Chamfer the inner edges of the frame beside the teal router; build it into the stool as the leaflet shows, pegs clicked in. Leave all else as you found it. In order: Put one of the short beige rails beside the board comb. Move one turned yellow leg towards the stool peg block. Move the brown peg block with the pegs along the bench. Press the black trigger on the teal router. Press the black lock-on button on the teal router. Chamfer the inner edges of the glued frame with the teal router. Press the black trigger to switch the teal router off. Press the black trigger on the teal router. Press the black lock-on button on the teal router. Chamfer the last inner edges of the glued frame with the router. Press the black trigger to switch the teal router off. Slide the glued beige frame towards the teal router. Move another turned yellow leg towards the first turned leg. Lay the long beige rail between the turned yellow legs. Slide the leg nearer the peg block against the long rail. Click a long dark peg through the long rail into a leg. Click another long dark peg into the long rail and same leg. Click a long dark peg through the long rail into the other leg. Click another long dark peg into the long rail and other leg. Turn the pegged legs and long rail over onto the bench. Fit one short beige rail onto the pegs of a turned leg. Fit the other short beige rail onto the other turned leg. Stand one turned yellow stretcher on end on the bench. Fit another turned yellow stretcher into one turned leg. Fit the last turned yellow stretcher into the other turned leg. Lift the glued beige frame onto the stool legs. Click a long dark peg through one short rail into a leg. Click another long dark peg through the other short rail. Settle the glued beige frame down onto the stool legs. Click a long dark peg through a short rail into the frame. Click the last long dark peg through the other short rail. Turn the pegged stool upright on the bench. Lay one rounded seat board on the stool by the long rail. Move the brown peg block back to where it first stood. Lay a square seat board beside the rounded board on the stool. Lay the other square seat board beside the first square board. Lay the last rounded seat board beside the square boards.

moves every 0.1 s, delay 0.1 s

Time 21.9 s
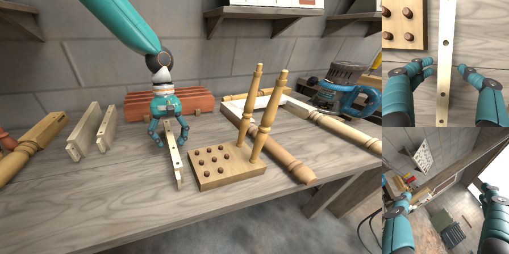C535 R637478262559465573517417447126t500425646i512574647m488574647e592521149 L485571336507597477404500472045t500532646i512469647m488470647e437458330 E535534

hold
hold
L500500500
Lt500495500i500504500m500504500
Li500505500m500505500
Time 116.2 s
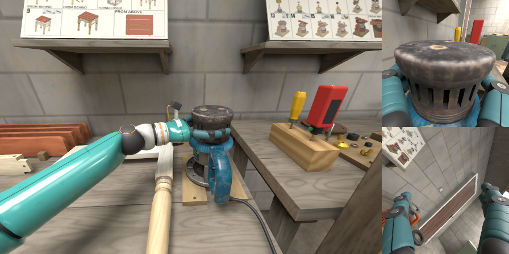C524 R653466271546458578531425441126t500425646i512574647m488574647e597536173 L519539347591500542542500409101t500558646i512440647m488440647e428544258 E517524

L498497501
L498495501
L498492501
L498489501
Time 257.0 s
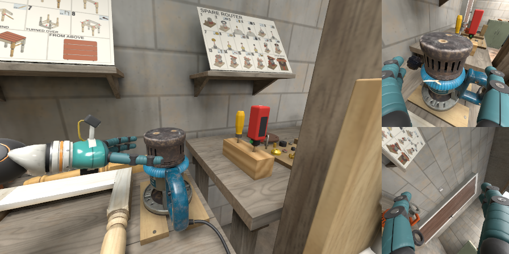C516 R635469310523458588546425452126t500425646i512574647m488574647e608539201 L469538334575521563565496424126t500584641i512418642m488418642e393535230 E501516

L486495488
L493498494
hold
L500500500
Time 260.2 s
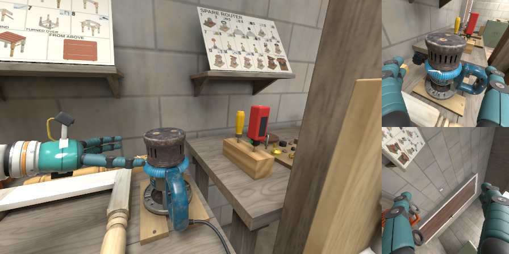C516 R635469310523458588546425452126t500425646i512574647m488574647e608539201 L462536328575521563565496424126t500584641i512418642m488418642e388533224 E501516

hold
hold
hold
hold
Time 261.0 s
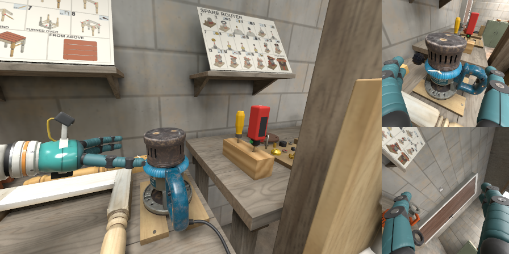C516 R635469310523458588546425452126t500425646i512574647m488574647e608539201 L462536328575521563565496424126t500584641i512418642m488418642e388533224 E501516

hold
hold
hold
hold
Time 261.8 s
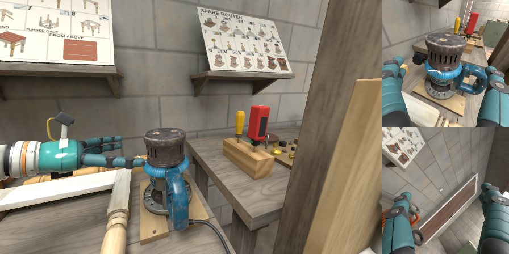C516 R635469310523458588546425452126t500425646i512574647m488574647e608539201 L462536328575521563565496424126t500584641i512418642m488418642e388533224 E501516

hold
hold
hold
hold
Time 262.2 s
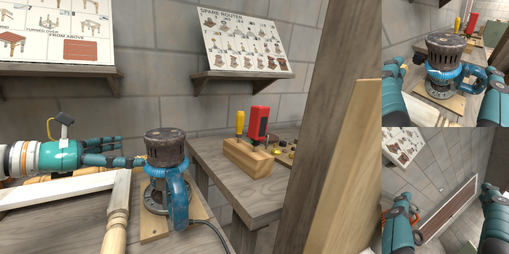C516 R635469310523458588546425452126t500425646i512574647m488574647e608539201 L462536328575521563565496424126t500584641i512418642m488418642e388533224 E501516

hold
hold
Lt500499500
Lt500497501i500502501m500503501
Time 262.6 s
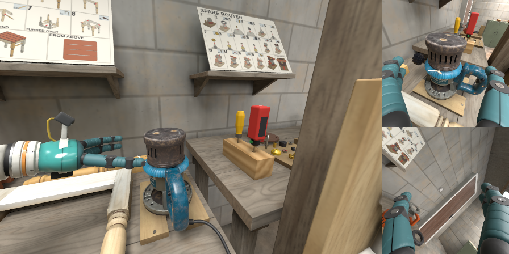C516 R635469310523458588546425452126t500425646i512574647m488574647e608539201 L462536328575521563565496424126t500584641i512418642m488418642e388533224 E501516

Lt500495503i500505503m500505503
Lt500493504i500507504m500507504
Lt500494504i500507504m500506504
hold
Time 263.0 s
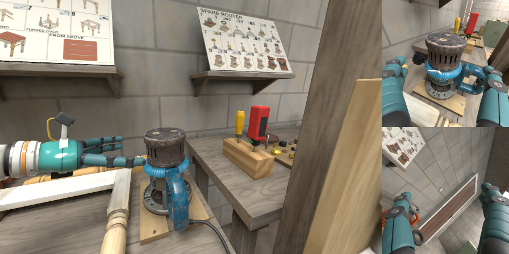C516 R635469310523458588546425452126t500425646i512574647m488574647e608539201 L462536328575521563565496424126t500579643i512422644m488422644e388533224 E501516

Li500502501
hold
hold
hold
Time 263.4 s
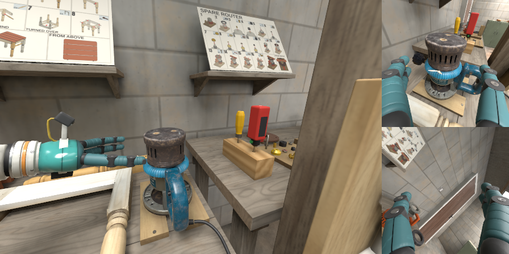C516 R635469310523458588546425452126t500425646i512574647m488574647e608539201 L462536328575521563565496424126t500575646i512426646m488426646e388533224 E501516

hold
hold
L502505493501503500500t500495500i500506500m500505500
L505510485501506500500t500488500i500513500m500512500
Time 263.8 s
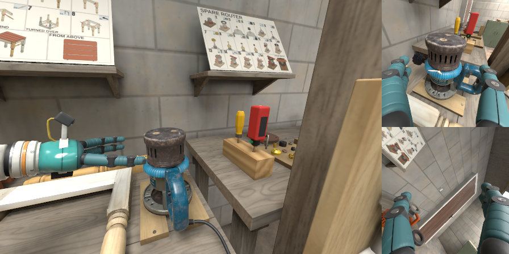C516 R635469310523458588546425452126t500425646i512574647m488574647e608539201 L462536328575521563565496424126t500575646i512426646m488426646e388533224 E501516

L507514479501508500500i500512500m500512500
L508516475502510500500t500491499i500511500m500511500
L508518473502511500500t500493499i500511500m500511500
L508518473502511500500t500494500i500512500m500511500
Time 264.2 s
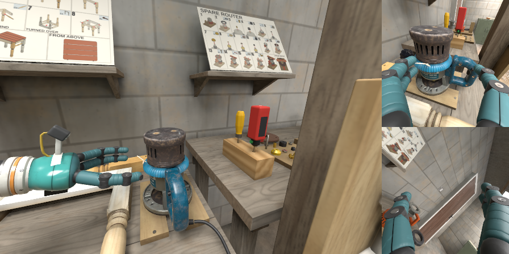C516 R635469310523458588546425452126t500425646i512574647m488574647e608539201 L465542319582520554556497417106t500563646i512440647m488439647e390535218 E501516

L509518473502511500500t500494500i500511500m500511500
L509517474502511500500t500493500i500512500m500511500
L507515478501509500500t500492500i500512500m500511500
L505511484501507500500t500492500i500511500m500511500
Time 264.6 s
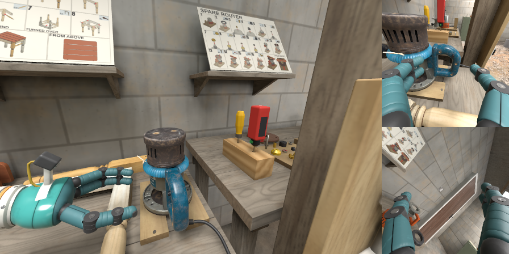C516 R635469310523458588546425452126t500425646i512574647m488574647e608539201 L469550307590518541541500409085t500555646i512453647m488452647e393538212 E501516

L503506492t500491500i500505500m500505500
Lt500491500i500503500m500505500
Lt500491500
L500500500t500502500m500501500
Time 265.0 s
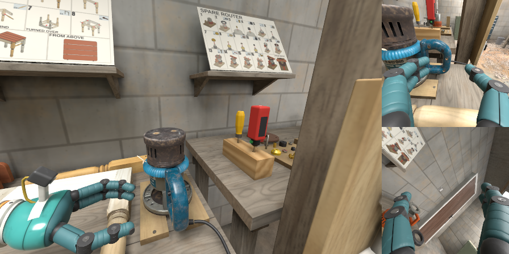C516 R635469310523458588546425452126t500425646i512574647m488574647e608539201 L471553302592518535536501407066t500545646i512463647m488461647e394539211 E501516

Lt500494499i500508499m500508499
Lt500496500i500501500m500501500
Lt500491499i500505499m500505499
Lt500498500i500497500m500498500
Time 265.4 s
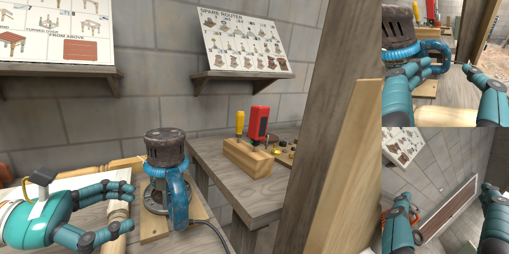C516 R635469310523458588546425452126t500425646i512574647m488574647e608539201 L471553302592518535536501407055t500539645i512467646m488466646e394539211 E501516

Lm500498500
hold
hold
hold
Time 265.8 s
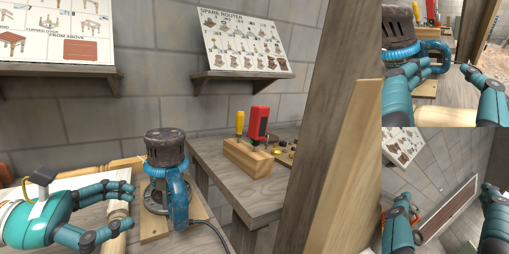C516 R635469310523458588546425452126t500425646i512574647m488574647e608539201 L471553302592518535536501407055t500537645i512465646m488465646e394539211 E501516

hold
hold
hold
hold
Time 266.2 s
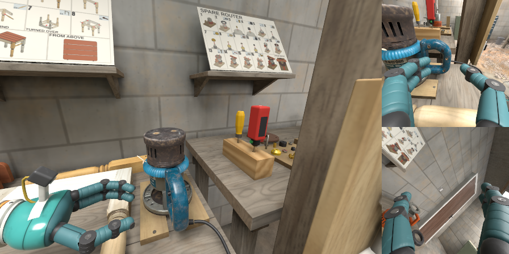C516 R635469310523458588546425452126t500425646i512574647m488574647e608539201 L471553302592518535536501407055t500537645i512464646m488465646e394539211 E501516

hold
hold
L511506504
L523512508499499501500
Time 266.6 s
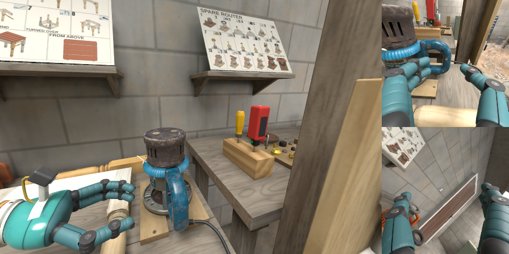C516 R635469310523458588546425452126t500425646i512574647m488574647e608539201 L471553302592518535536501407055t500537645i512464646m488465646e394539211 E501516

L530514511
L531514511500498501500
L527511509
L521507508
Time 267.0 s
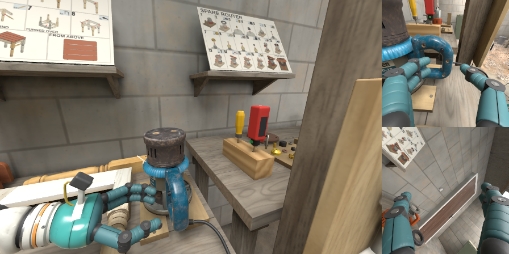C516 R635469310523458588546425452126t500425646i512574647m488574647e608539201 L483559307591519537537501407055t500537645i512464646m488464646e401543216 E501516

L518504507
L516504507500500501500
L514503506
L510503504
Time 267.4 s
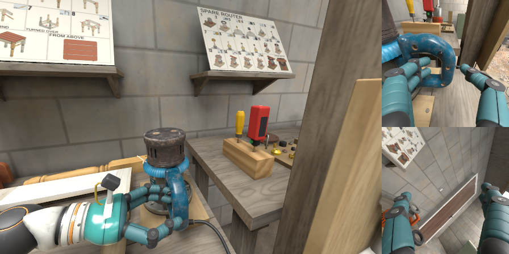C516 R635469310523458588546425452126t500425646i512574647m488574647e608539201 L491561310591520537537501407055t500537645i512464646m488464646e406545221 E501516

L505501502
hold
hold
hold
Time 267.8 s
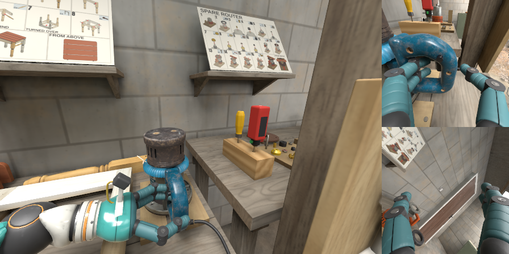C516 R635469310523458588546425452126t500425646i512574647m488574647e608539201 L494562311591520537538501407055t500537645i512464646m488464646e408546223 E501516

hold
hold
hold
Lt500492500i500508500m500508500
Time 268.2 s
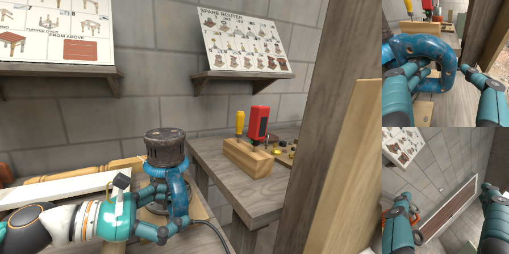C516 R635469310523458588546425452126t500425646i512574647m488574647e608539201 L494562311591520537537501407055t500537645i512464646m488464646e408546223 E501516

Lt500488500i500512500m500512500
Lt500488500i500512500m500512500
Lt500488500i500512500m500512500
Lt500497499i500501500m500501500
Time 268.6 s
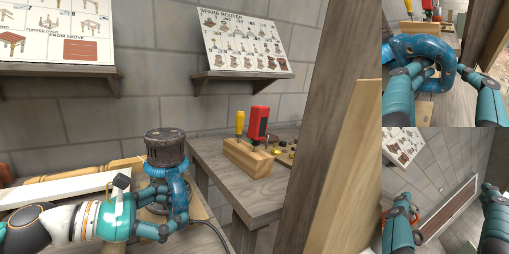C516 R635469310523458588546425452126t500425646i512574647m488574647e608539201 L494562311591520537537501407037t500528646i512474646m488474647e408546223 E501516

L500500501t500488496i500507498m500506498
Lt500477490i500516494m500513494
Lt500470486i500522491m500520492
Li500521492m500516494
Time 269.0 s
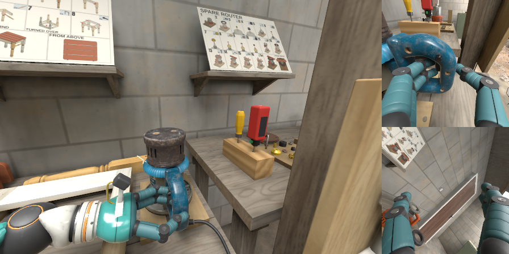C516 R635469310523458588546425452126t500425646i512574647m488574647e608539201 L494562311591520537537501407030t500525645i512477646m488480645e408546223 E501516

Lt500470487i500522492m500517494
hold
hold
hold
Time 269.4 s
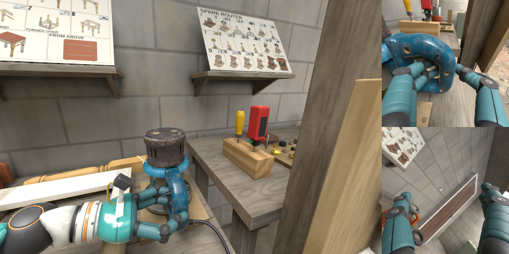C516 R635469310523458588546425452126t500425646i512574647m488574647e608539201 L495562311591520537537501407027t500524645i512478646m488482645e408546223 E501516

hold
hold
Lt500480492i500515495m500511496
Lt500495498i500504499m500503499
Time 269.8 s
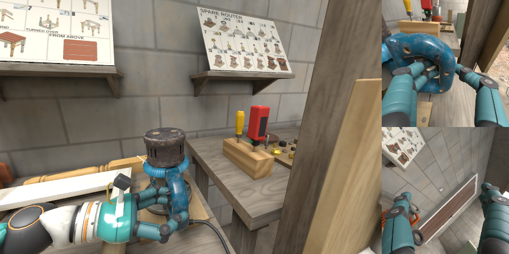C516 R635469310523458588546425452126t500425646i512574647m488574647e608539201 L495562311591520537537501407027t500524645i512478646m488482645e408546223 E501516

Lt500501500i500499500m500499500
Lt500502500i500497500m500497500
Lt500502500i500498500m500497500
Lt500502500i500497500m500494500
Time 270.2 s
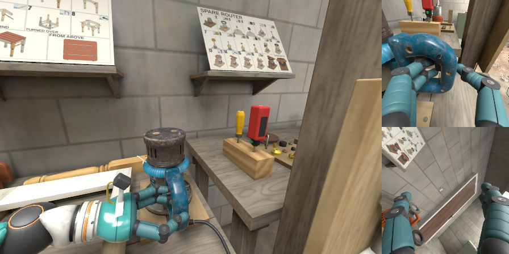C516 R635469310523458588546425452126t500425646i512574647m488574647e608539201 L494562311591520537538501407035t500528645i512474646m488479645e408546223 E501516

Lt500509500i500491500m500487501
Lt500511500i500489500m500484501
Lt500507500i500493500m500488501
Lt500502500m500496500
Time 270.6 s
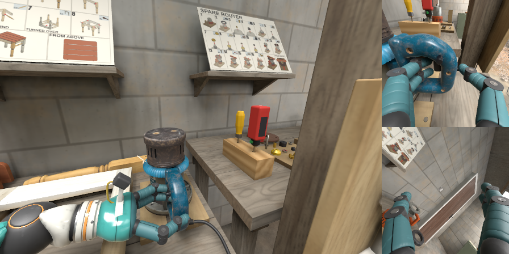C516 R635469310523458588546425452126t500425646i512574647m488574647e608539201 L494562311591520537537501407052t500536645i512466646m488467646e408546223 E501516

Lt500499500m500501500
Li500501500
hold
hold
